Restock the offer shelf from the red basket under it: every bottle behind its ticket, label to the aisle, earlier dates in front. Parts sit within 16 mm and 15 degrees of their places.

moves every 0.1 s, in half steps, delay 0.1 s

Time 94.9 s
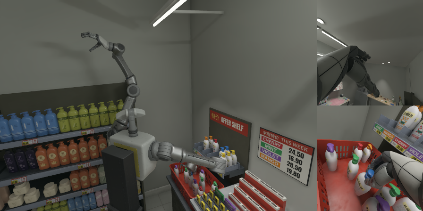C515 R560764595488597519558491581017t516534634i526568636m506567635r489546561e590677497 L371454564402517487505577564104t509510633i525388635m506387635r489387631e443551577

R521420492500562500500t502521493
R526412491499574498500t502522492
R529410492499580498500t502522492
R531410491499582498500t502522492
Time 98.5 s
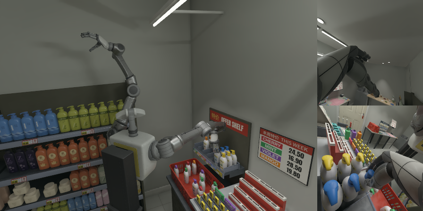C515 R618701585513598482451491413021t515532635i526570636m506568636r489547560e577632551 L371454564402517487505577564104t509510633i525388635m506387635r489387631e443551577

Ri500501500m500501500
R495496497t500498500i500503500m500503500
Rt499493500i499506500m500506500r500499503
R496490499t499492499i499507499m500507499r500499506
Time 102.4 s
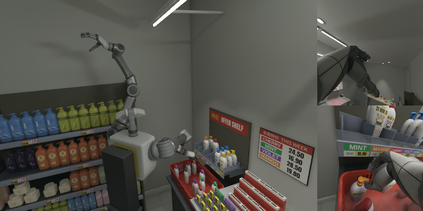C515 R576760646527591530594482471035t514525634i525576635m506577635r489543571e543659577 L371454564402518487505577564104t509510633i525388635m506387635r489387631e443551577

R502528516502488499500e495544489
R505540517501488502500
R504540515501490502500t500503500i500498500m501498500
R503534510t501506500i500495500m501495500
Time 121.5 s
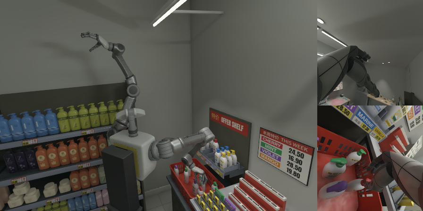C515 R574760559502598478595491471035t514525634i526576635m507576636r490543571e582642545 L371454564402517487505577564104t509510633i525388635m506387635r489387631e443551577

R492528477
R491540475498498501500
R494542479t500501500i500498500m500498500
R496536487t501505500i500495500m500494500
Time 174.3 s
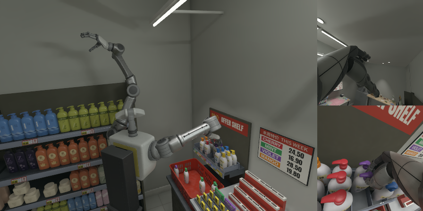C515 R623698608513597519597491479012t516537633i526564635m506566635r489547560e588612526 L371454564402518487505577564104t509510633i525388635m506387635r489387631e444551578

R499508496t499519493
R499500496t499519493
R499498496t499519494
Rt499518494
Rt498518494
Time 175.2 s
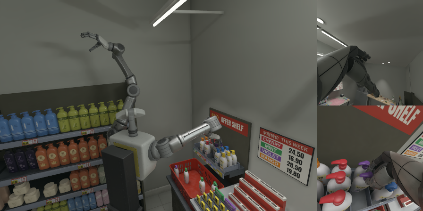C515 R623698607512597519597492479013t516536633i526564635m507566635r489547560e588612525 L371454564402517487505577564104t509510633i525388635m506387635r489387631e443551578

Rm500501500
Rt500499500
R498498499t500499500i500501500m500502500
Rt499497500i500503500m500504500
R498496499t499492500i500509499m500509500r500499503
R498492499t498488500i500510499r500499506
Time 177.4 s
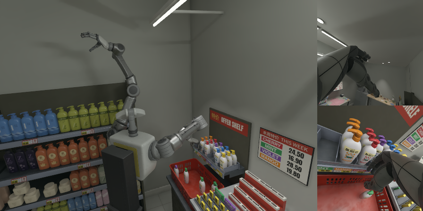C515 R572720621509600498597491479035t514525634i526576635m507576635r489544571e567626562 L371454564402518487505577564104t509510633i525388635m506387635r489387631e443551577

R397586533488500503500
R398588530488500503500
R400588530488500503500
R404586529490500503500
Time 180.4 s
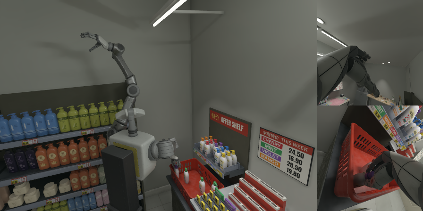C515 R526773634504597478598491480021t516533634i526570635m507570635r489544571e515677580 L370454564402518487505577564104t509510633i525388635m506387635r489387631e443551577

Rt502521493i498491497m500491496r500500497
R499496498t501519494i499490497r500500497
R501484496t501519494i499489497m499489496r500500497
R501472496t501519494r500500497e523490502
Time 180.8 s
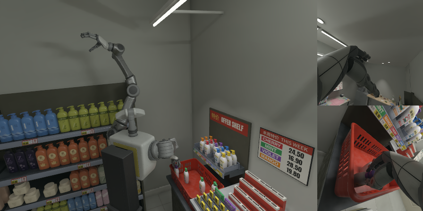C515 R525772634504597478598491480018t516535633i526569635m507569634r489544567e516677580 L370454565402518487505577564104t509510633i525388635m506387635r489387631e443551577

R503470497500502500500t501520493i498489496r500500497e521492500
R501476496t501521493r500501497e511498501
Rt501521493i498489497r500501497
Rt501521493r500501497
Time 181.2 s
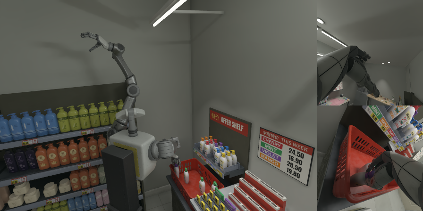C515 R526768634504597478597491479018t516534634i526569635m506568634r489544563e521675580 L370454564402518487505577564104t509510633i525388635m506387635r489387631e443551577

Rt501521493
Rt501521493r500501498
R501492496500502500500t501521493
R505474495500510500500t501521493r500502499
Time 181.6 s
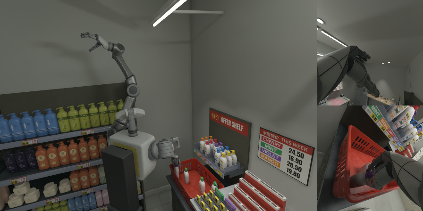C515 R526768634504597478597491478018t516535634i526569635m506568635r489545561e521675580 L370454565402518487505577564104t509510633i525388635m506387635r489387631e443551577

R512454490500520500500t500521493
R524432483501538502500t500521493
R534416474499556504500t500521493
R542404472499570504500t500521493
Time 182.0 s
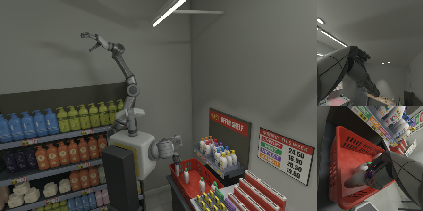C515 R530756631497598478589492454018t516535634i526569635m506568635r489547560e529669580 L370454565402518487505577564104t509510633i525388635m506387635r489387631e443551577

R545402469499574504500t500521493
R549402466499576502500t500521493e565460486
R552406463499578502500t500521493e569454481
R554412462499578502500t500521492e572450474
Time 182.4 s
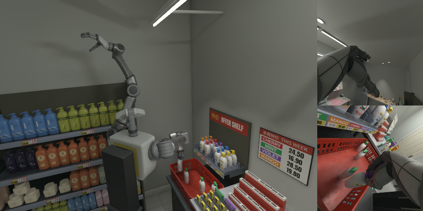C515 R539737625485597484553494415018t516535634i525569635m506568635r489547560e544660576 L371454564402517487505577564104t509510633i525388635m506387635r489387631e443551577

R558416461498578501500t500521492e573446470
R562422460498578501500t499521492e575448463
R565424459498578501500t499520493e576446454
R569430458498578499500t499520493e575454448
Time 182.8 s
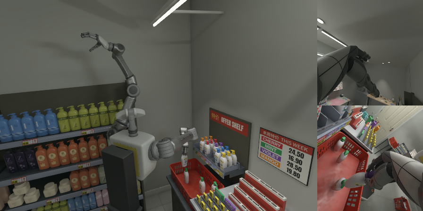C515 R551721618479598494500494400018t516535634i526569635m506568635r489547560e561648568 L371454564402517487505577564104t509510633i525388635m506387635r489387631e443551577

R571432457496580499500t499520493e574468436
R572436459496580499500t499520493e571480433
R574438459496578501500t499520493
R574442461496578501500t499520493
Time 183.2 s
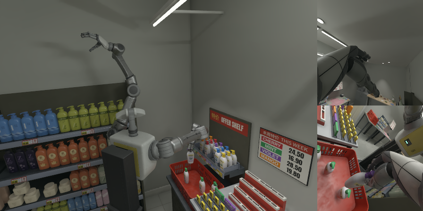C515 R566708611480598504447492416018t516535634i526569635m506568635r489547560e577641552 L371454564402517487505577564104t509510633i525388635m506387635r489387631e443551577

R575442463494578502500t498520493
R578442466496576501500t498520493
R580446467496576501500t498520493
R586450472499576502500t498520493
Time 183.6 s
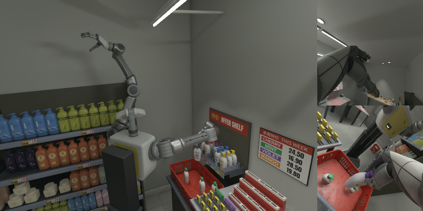C515 R583697604483598511410489457018t516535634i526569635m506568635r489547560e588638534 L371454564402517487505577564104t509510633i525388635m506387635r489387631e443551577

R590456479501574502500t498520493
R595468492504566499500t498520493
R594478503505556496500t498520493
R581494509505544495500t498520493
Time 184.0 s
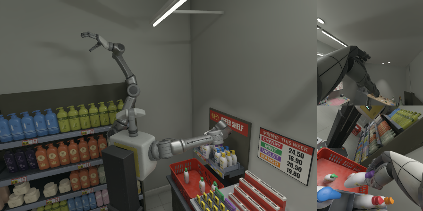C515 R604691602490598519401489504018t516535634i526569635m506568635r489547560e592637523 L371454564402517487505576564104t509510633i525388635m506387635r489387631e443551578

R561508510505530495500t498520493
R533526507503516497500t497520493
R511536503501506498500t497520493
R496536499t497520493
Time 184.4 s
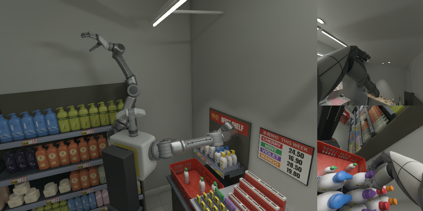C515 R614696604495598522402490519018t516535634i526569635m506568635r489547560e592641524 L371454564402517487505577564104t509510633i525388635m506387635r489387631e443551578

R491528496t497520493
R489518497t497520493
R491508498t497520493
R493500498t497520493
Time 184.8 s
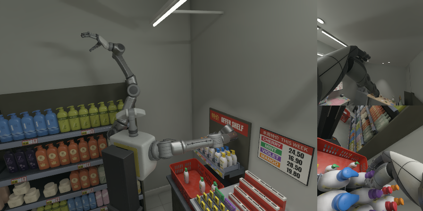C515 R613701603495598522402491519018t516535634i526569635m506568635r489547560e592644523 L371454564402517487505577564104t509510633i525388635m506387635r489387631e443551578

Rt497520493
Rt496520493i498489496
Rt496520493
Rt496520493
Rt496520493i499489496
R494496500t496520493m501491496
R492496500t496520493
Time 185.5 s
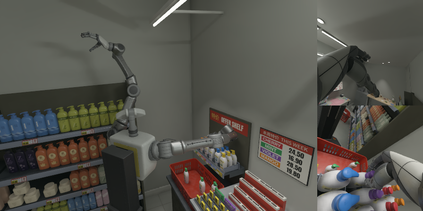C515 R613701603495598522402491519018t516534634i526568635m506568634r489547560e592644523 L371454564402517487505577564104t509510633i525388635m506387635r489387631e443551578

R491496498t496520493
Rt496520493
Rt496520493
Rt496520493
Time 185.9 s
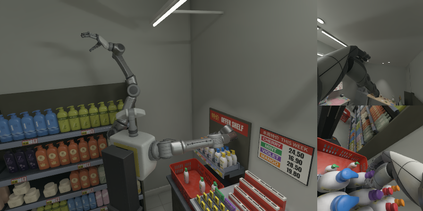C515 R612701603495598522402491519018t516534634i526568635m507568635r489547560e592643523 L371454564402517487505577564104t509510633i525388635m506387635r489387631e443551578

R496498499t497513496i499493498m499494498
Rt499503499i500498499m500498499
Rt500499500i500501500m500501500
hold
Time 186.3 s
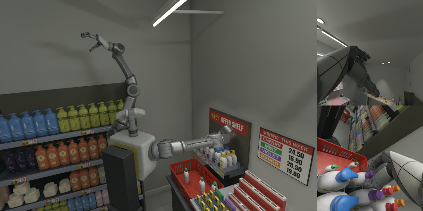C515 R612701604495598522402491519020t516533634i527569635m507569635r489547560e592643523 L371454564402517487505577564104t509510633i525388635m506387635r489387631e443551578

Ri500501500m500501500
R498496499t500499500i500501500m500501500
Rt499497500i500504500m500504500
R495494497t499492500i499507500m500506500r500498504
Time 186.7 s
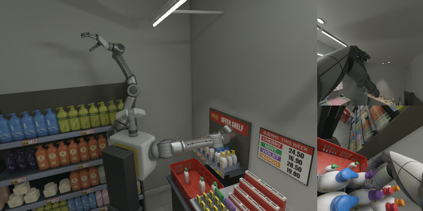C515 R612701604495598522402491518024t515531634i527571635m507572635r489547560e592644523 L371454564402517487505577564104t509510633i525388635m506387635r489387631e443551578

R493488496t499494500m500507500r500497507
R492474492i499502500m500505500r500497507
R488458487m500501500r500499506
R484446481500498500500m500498500r500500504
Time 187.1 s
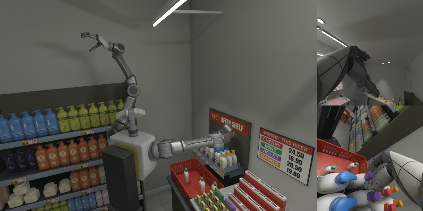C515 R611697602495598522402491519036t514526634i526576635m507579635r489544568e593640520 L371454564402517487505577564104t509510633i525388635m506387635r489387631e443551578

R482446480498492501500r500500503
R482464480496480501500
R482488478494464502500
R479514475490444501500r500500501
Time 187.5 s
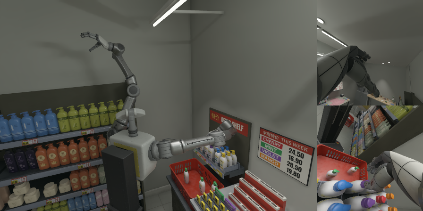C515 R608690598492598519401491505034t514525634i525576635m507576635r489544571e593636520 L371454564402517487505576564104t509510633i525388635m506387635r489387631e443551578

R476528471485428498500
R475536470482420497500
R474540466484418494500
R476544465484418494500e474494557
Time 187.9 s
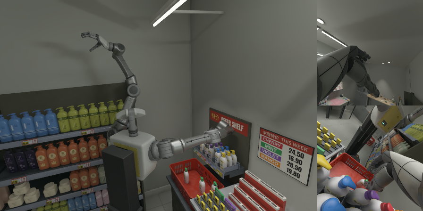C515 R604697591488599504412491454034t514525634i525576635m507576635r489544571e588638533 L371454565402517487505577564104t509510633i525388635m506387635r489387631e443551578

R476548465485418492500
R478548467487418489500
R478552467489416489500e485472527
R480556466489416489500
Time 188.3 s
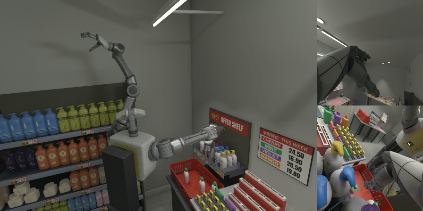C515 R600708584497599490452490413034t514525634i525576635m507576635r489544571e586633539 L371454564402517487505577564104t509510633i525388635m506387635r489387631e443551577

R482556466490418486500
R486560464492418488500
R488562466494418487500
R490566465497420488500
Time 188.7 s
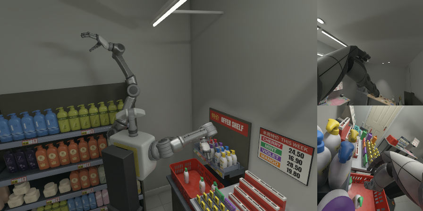C515 R598721577513598487508486401034t514525634i525576635m507576635r489544571e585629539 L371454564402517487505577564104t509510633i525388635m506387635r489387631e443551577

R492572465497422488500
R497578466497422488500
R502582468495422491500
R506586469497424490500
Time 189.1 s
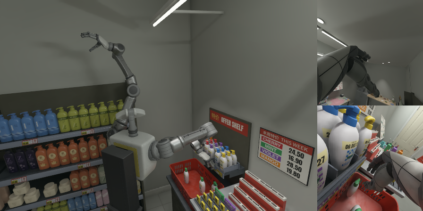C515 R599737570525597496559482421034t514525634i525576635m507576635r489544571e585630539 L371454564402517487505577564104t509510633i525388635m506387635r489387631e443551577

R510586470497428490500
R513578473500438492500e507548494
R515568479500450494500e506548490
R515552486501464496500e504536493
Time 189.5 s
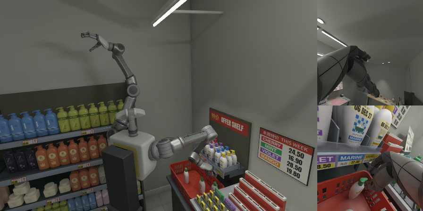C515 R602754566529595508587477456034t514525634i525576635m507576635r489544571e586639538 L371454564402517487505577564104t509510633i525388635m506387635r489387631e443551578

R510538491499474498500
R507522494499484498500
R503512495501492498500
hold
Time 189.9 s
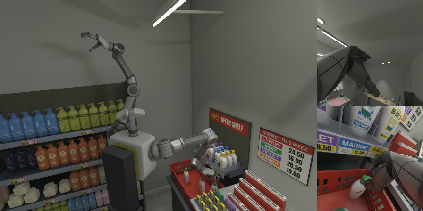C515 R604760565529595512592476468034t514525634i525576635m507576635r489544571e586642538 L371454564402517487505577564104t509510633i525388635m506387635r489387631e443551578

R499500498
R500498500500500500500
hold
hold
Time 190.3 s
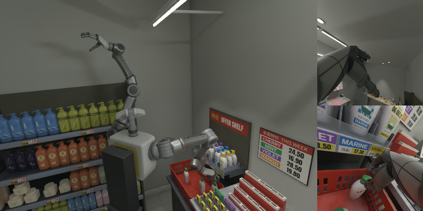C515 R604761565529595512592476469034t514525634i525576635m507576635r489544571e586643538 L371454564402517487505577564104t509510633i525388635m506387635r489387631e443551578

R498496499
hold
R501508498500494500500
R507524496500488500500
R510536497499486498500
R510540497499488498500i500501500
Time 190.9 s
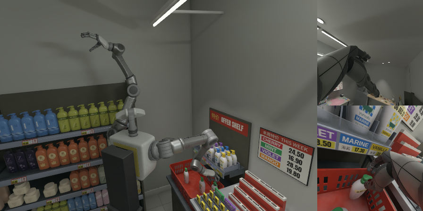C515 R605764564528595513593476473034t514525634i525576635m507576635r489544571e586646538 L371454564402517487505577564104t509510633i525388635m506387635r489387631e443551578

R506536500500492500500t500503500i500498500m500497500
R502528501502496499500t501507500i500494500m500493500
R501518502t502510500i500491500m500501500
R500510500t501506500m499500500
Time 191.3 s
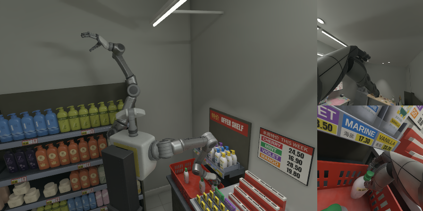C515 R607771565528595515594476478026t515530634i525572635m507572635r489544571e585652538 L371454564402517487505577564104t509510633i525388635m506387635r489387631e443551578

R500504500500500500500t500505499i500499500m499497499r500500499
Rt501511496i499496498m499490498r500500497
Rt502519493i498492497m500488496
Rt501519494i498490497r500500497
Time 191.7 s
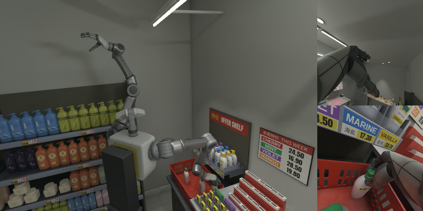C515 R607773565528595515594476478020t516534633i526571635m506570634r489544570e585652538 L371454564402518487505577564104t509510633i525388635m506387635r489387631e443551578

R493490496498498501500t501513496i499492498m500494498r500500497
R484480494498496501500t500513496m500493498r500500497
R478474494498494501500t500513496r500500497
R471476493498492501500t501516495i499491498m500492498r500501497
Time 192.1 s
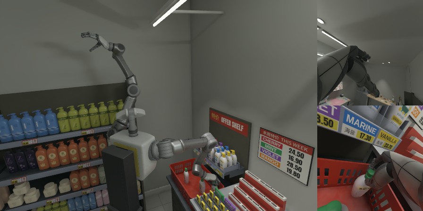C515 R605771564527595515595476480019t516534633i526570635m507569634r489544566e585650538 L371454564402517487505577564104t509510633i525388635m506387635r489387631e443551578

R474480495498492499500t501519494i498490497m500491497r500501497
R482488495498494499500t501520493r500501497
R491494496t501521493r500501497
Rt502522493i498489497m499489496
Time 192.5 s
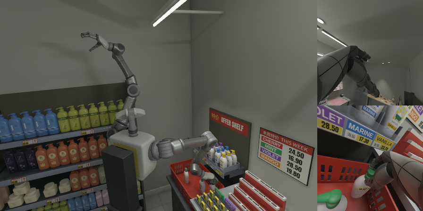C515 R601768563527595514596476485019t516534633i525569635m507568635r489545562e585648539 L371454564402517487505577564104t509510633i525388635m506387635r489387631e443551578

Rt502522493r500501499
Rt502522493r500501499
Rt502522492m500490496
Rt501522492
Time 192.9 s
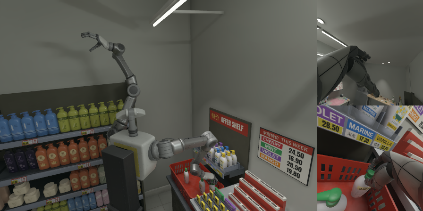C515 R601768563526595514596476485018t516534634i525569635m506568635r489546560e585648539 L371454564402517487505577564104t509510633i525388635m506387635r489387631e443551578

Rt501522492
Rt501522492
Rt501522492
Rt501522492
Rt501522492
Rt501522492
R491494498500498500500t501522492
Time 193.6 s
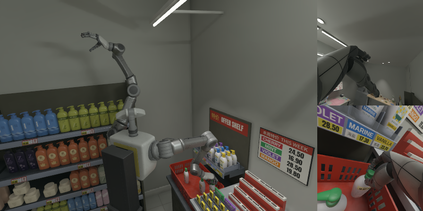C515 R601768563526595514596476485018t516534634i525569635m506568635r489546560e585648539 L371454564402517487505577564104t509510633i525388635m506387635r489387631e443551578

R473494491498490501500t501522492
R445494488494478502500t501522492
R412494489494466502500t501522492
R390494499494458502500t501522492
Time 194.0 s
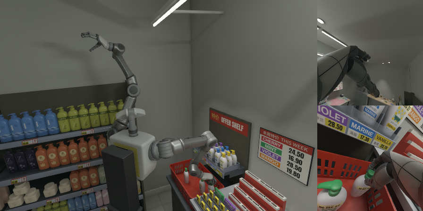C515 R594768561524596515597476496018t516534634i525569635m506568635r489546560e584648541 L371454564402517487505577564104t509510633i525388635m506387635r489387631e443551578

R380496523496452501500t501522492e458518559
R381496550500452500500t500522492
R389496572502454499500t500522492
R402498581504458501500t500522492
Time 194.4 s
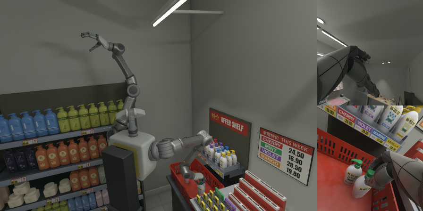C515 R569768568518596520593477529018t516534634i525569635m506568635r489546560e574652554 L371454564402517487505577564104t509510633i525388635m506387635r489387631e443551577

R416500579507464502500t500522492
R432502571507470502500t500522492
R448504558505476503500t500522492e457502539
R460506544502482501500t500522492e453496542
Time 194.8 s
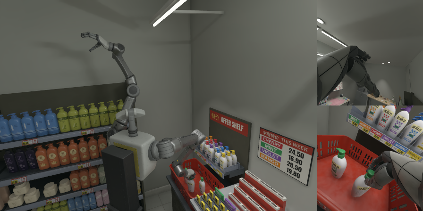C515 R553769585511596527583476550018t516534634i525569635m506568635r489546560e565653563 L371454564402517487505577564104t509510633i525388635m506387635r489387631e443551577

R471510531502488501500t500522492e454502538
R481514520502492501500t500522492e460506530
R490512509t500522492e474508518
R497508503t500522492
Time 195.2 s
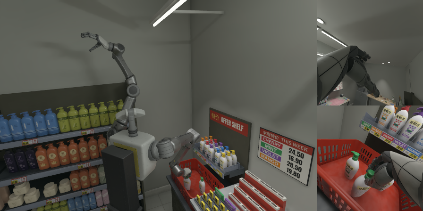C515 R547772591507595529579476557018t516534634i525569635m506568635r489546560e557654570 L371454564402518487505577564104t509510633i525388635m506387635r489387631e443551578

Rt500522492
Rt499521492m500489495
Rt499521492
Rt499521492
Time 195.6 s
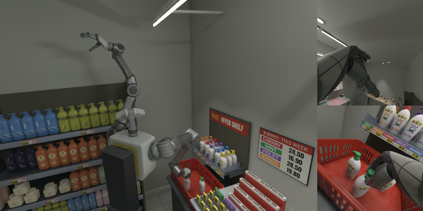C515 R547772592507595530579476557018t516534634i525569635m506568635r489546560e557654570 L371454564402518487505577564104t509510633i525388635m506387635r489387631e443551578

R499502498t499514496i499493498m500493497
Rt500503500i500498500m500498500
R499500496t500499500i500501500m500501500
hold
Rt500499500i500501500
Rt500499500m500501500
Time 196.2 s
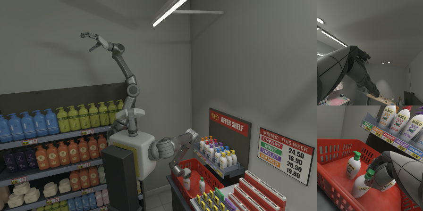C515 R547772592507595530579476557022t516533634i526571635m506570635r489546560e557654570 L371454564402517487505577564104t509510633i525388635m506387635r489387631e443551578

R499498498t499497500i500503500m500504500
R498496499t499493500i499506500m500507500r500498504
R498488499i500507499r500499506
R501472504i500503500m501503500r500499507
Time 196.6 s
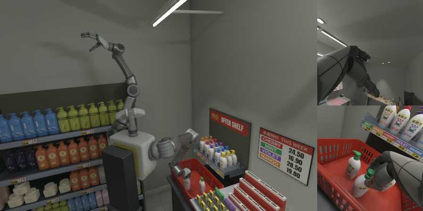C515 R547772592507595529579476557031t515528634i525576636m506575635r489545562e557654570 L371454564402517487505577564104t509510633i525388635m506387635r489387631e443551578

R502458508500506500500i500499500r500499506
R496452507500520500500r500499505
R488454501499536502500
R485464500499556504500r500499502
